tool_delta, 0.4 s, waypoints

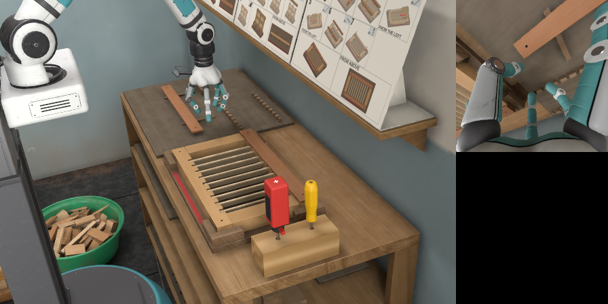R -124 783 1644, 0 100 -1, 93 0 35, 55, tips 0 -35 147, 112 -36 129, 21 28 146, -21 29 146, -113 -37 129. Base. Camera 882, -4 50 86, 100 8 0

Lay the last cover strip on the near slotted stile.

R643469501500501501499t500499500i500499501m499500500r501499500l500500500 B500500500
